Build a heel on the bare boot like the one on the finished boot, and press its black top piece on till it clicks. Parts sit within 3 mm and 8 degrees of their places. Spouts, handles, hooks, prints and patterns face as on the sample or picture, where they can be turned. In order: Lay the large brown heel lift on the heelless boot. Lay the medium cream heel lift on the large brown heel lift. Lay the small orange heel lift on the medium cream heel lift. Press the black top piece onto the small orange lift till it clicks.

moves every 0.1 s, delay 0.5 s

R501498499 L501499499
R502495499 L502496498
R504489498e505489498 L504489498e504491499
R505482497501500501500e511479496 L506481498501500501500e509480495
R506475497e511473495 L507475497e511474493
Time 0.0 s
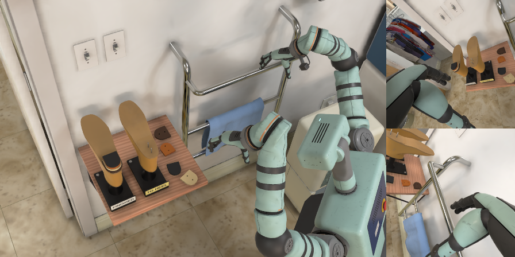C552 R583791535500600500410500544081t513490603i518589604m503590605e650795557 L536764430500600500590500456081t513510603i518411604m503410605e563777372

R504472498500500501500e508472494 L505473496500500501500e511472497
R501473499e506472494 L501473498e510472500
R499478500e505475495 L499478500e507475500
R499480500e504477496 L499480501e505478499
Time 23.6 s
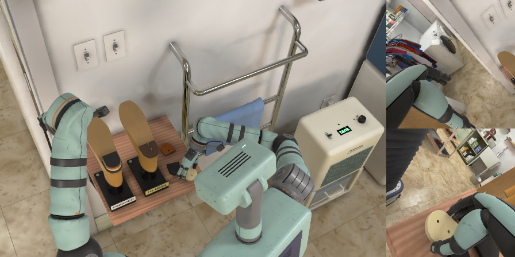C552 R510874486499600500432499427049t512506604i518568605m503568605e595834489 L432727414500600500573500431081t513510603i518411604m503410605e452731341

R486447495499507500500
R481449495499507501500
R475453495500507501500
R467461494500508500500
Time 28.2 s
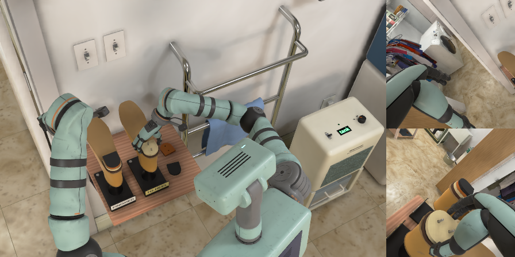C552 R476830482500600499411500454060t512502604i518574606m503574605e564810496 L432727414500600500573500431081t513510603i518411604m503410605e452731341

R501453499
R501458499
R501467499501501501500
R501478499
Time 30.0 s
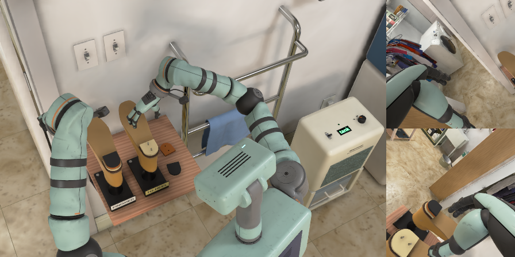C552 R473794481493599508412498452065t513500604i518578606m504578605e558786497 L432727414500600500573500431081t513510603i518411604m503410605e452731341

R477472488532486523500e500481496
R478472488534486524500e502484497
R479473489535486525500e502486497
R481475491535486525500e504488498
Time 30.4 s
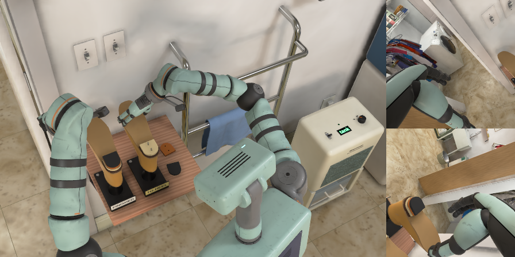C552 R463787479468587537420496440065t513500604i518578606m504578605e558779496 L432727414500600500573500431081t513510603i518411604m503410605e452731342

R484479492535486523500e503494499
R487485492535485521500e502496499
R490491490535484519500e504499500
R495499485536482516500e503499502
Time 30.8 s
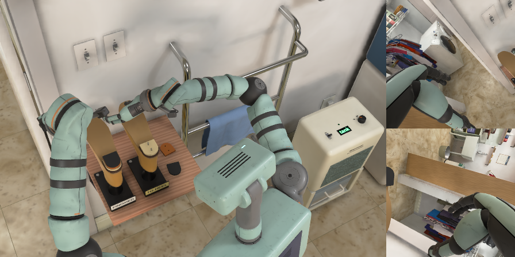C552 R452774475434544562434507425065t513500604i518578606m504578605e559771494 L431727413500600500573500431081t513510603i518411604m503410605e452731341

R499508479538480513500e502499501
R505516473540477511500e502499501
R512522467543474508500
R519527462547471506500
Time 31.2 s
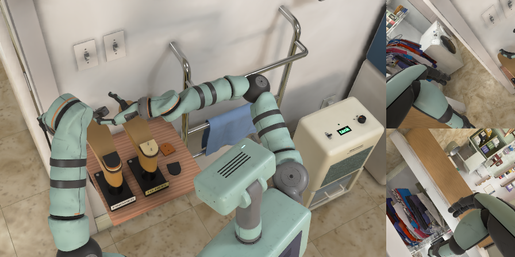C552 R444765471416488552447532422065t513500604i518578606m504578605e560768494 L431727414500600500573500431081t513510603i518411604m503410605e452731342

R526531461550469505500e504490498
R532535465552468504500e505488497
R536538474553468503500e505487496
R538538485553467503500e504484494
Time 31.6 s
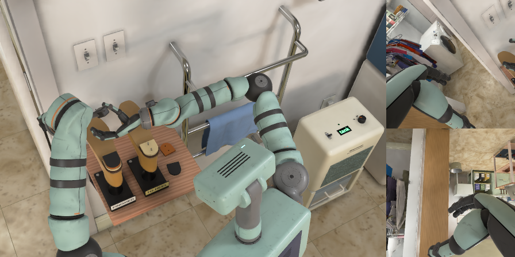C552 R445771458410456502464570438065t513500604i518578606m504578605e562767494 L431727414500600500573500431081t513510603i518411604m503410605e452731341

R539537498553468501500e505482493
R537535511552471499500e506484494
R534531522550475498500e506486494
R530523531547478496500e506485493
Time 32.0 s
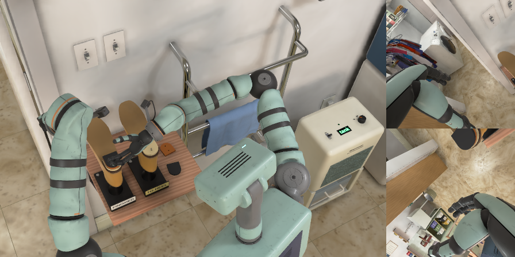C552 R459788441428480434478597494065t513500604i518578606m504578605e565761493 L432727413500600500573500431081t513510603i518411604m503410605e452732342

R525515538544481495500e505486493
R521508540541484495500e505488494
R518501540537487495500e504489494
R516496538533490495500e504490494
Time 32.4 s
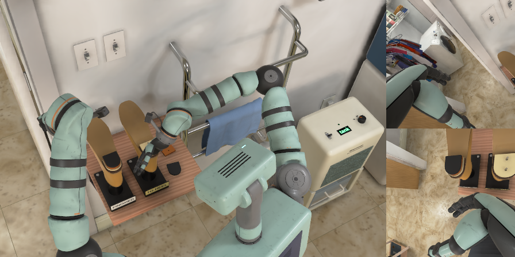C552 R476807444464544418470578555065t513500604i518578605m504578605e569754490 L432727414500600500573500431081t513510603i518411604m503410605e452731341

R513491533529493495500e503492495
R510489528525495496500e502494496
R508488524521496497500e501494496
R506489518516497498500e501495497
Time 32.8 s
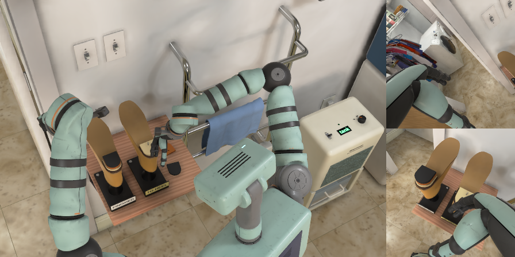C552 R487814463487587453458538582065t513500604i518578605m504578605e572749487 L431727414500600500573500431081t513510603i518411604m503410605e452731341

R505491512512499498500e500497498
R504493508508499499500
hold
R501498501501500500500
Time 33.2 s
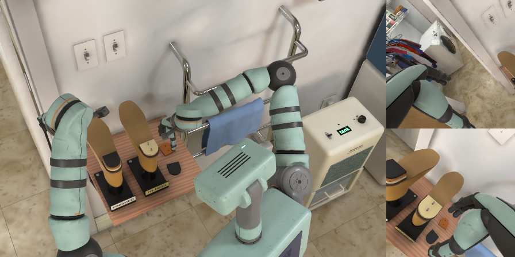C552 R493810478497599489452509587065t513500604i518578606m504578605e575745486 L432727414500600500573500431081t513510603i518411604m503410605e452731342

hold
R501498499
hold
R500501500t500501500m500499500
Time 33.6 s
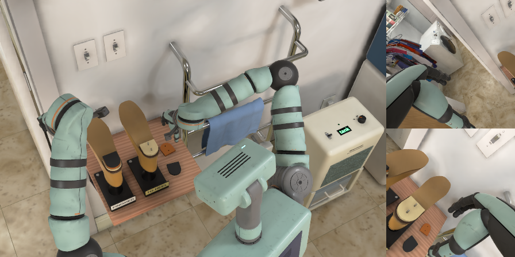C552 R494808482499600501451499587065t513500604i518578606m504578605e575744485 L432727414500600500573500431081t513510603i518411604m503410605e452732342

R500507504
R500516509500499500500
R499527516500497500500
R499535521500497500500
R498538523500497501500
R498539524500496501500
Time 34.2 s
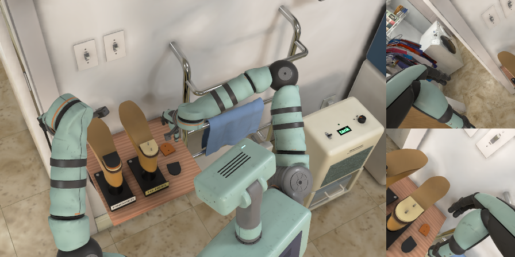C552 R494809483499600501451499587065t513501604i518578606m504578605e575745485 L432727414500600500573500431081t513510603i518411604m503410605e452732342

R499540524500496500500
R499540523501497501500
R499540523501497501500
R498540523500496500500
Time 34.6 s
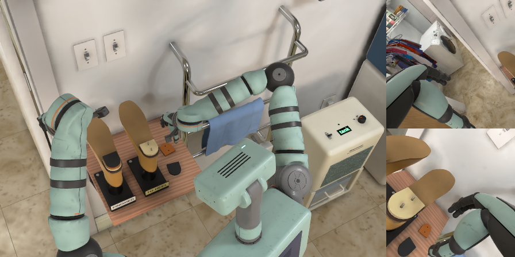C552 R493824492499600501447499585064t513501604i518578606m504577605e574753490 L431727414500600500573500431081t513510603i518411604m503410605e452732342

R498540523500496500500
R497540523500497501500
R495540524500497501500
R494538522501497501500
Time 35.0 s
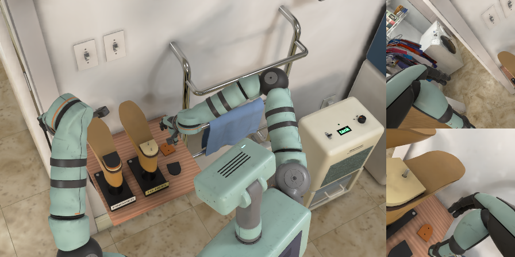C552 R493843503499600501443499582064t513501604i518578606m504577605e572764495 L432727414500600500573500431081t513510603i518411604m503410605e452732342

R495534518501498501500
R496527512501498501500
R498518505
R500509501
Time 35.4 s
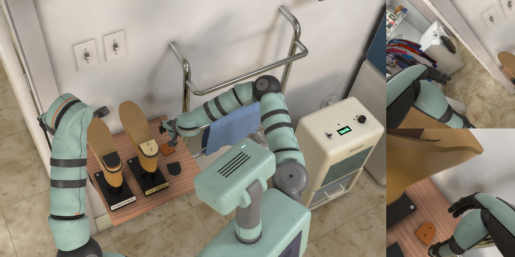C552 R492859512500600500439499579064t513501604i518578606m504577605e570773498 L432727414500600500573500431081t513510603i518411604m503410605e452732342

R500503499500500500500
hold
hold
R500504500
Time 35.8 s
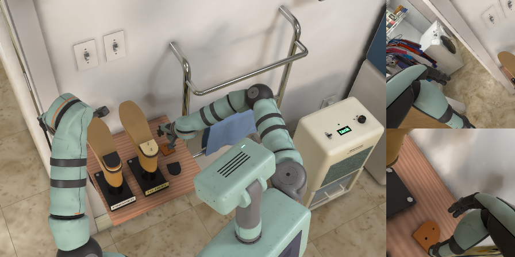C552 R490875519499600501436498577064t513501604i518578606m504577605e566786499 L432727414500600500573500431081t513510603i518411604m503410605e452731342

R500511500
R501516500
R501518500
R501515500
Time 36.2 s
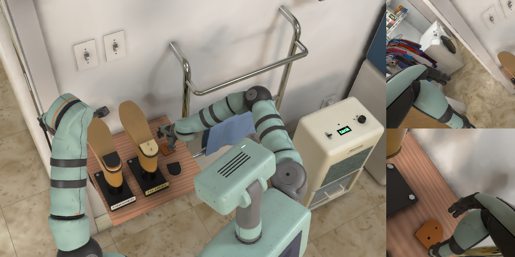C552 R490876519499600501436499577064t513501604i518578606m504577605e565787499 L432727414500600500573500431081t513510603i518411604m503410605e452731342

R500511499t500503500i500498500m500497500
R501507499t500506500i500496500m500495500
R501502499i500496500m500495500
Rt500505500i500496500m500495500
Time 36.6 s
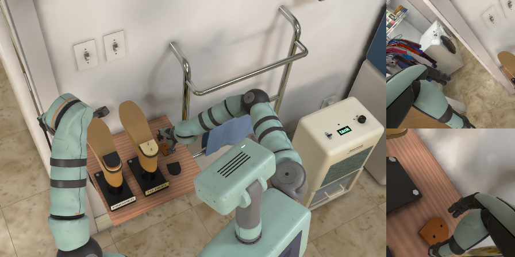C552 R490883520499600501436499577064t513501604i518578606m504577605e563792499 L432727414500600500573500431081t513510603i518411604m503410605e452731342

Rt500505500i500496500m500495500
Rt500505500i500496500m500495500
Rt499500500i500495500m499500500
Ri500495500m500501500
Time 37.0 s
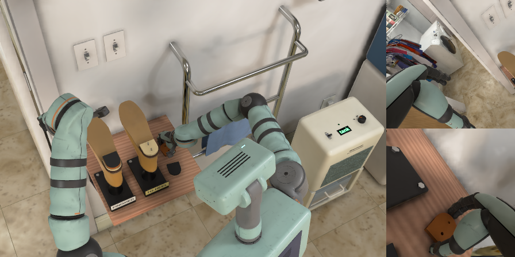C552 R490887520499600501436499577057t513505604i518575605m504573605e563795498 L432727414500600500573500431081t513510603i518411604m503410605e452731342

Rt500501500i499500500m500499500
Rt500508500i499498500m500497500
Rt501514499i500494499m500495499
R501499500t501518499i500491499m500495499
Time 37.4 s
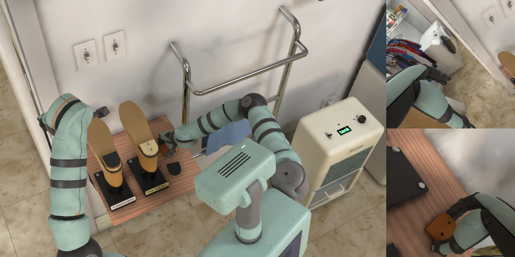C552 R490887520499600501436499577051t513507604i518570605m504570605e563795498 L432727414500600500573500431081t513510603i518411604m503410605e452731342

Rt501516499i500491499m500494499
R501498499t501517498i500490499m500493499
R501491500500501500500
R503482500500503501500
